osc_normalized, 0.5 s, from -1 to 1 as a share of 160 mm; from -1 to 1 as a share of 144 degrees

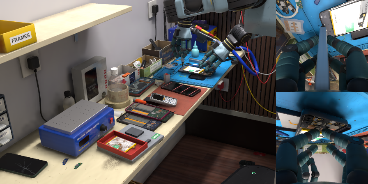R 379 -23 41, 54 47 -70, -66 75 0, 3, tips 17 -11 129, 19 7 127, -19 17 131, -19 -16 131. L 500 9 86, 5 19 -98, -99 12 -3, 7, tips 19 13 131, 19 -10 131, -19 -3 129, -19 7 131. Base. Camera -528 1255 645, 66 -62 -42, -70 -71 -5

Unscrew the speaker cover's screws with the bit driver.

[0.000, 0.000, 0.000, 0.000, 0.000, 0.000, 0.68, 0.000, 0.000, 0.000, 0.000, 0.000, 0.000, 0.000, 0.000, 0.000, 0.000, 0.000, 0.000, 0.038, -0.034, -0.041, 0.002, 0.000, -0.180, 1.00, 0.000, 0.000, 0.000, 0.000, 0.000, 0.000, 0.000, 0.000, 0.000, 0.000, 0.000, 0.000, 0.000, 0.000, 0.000]
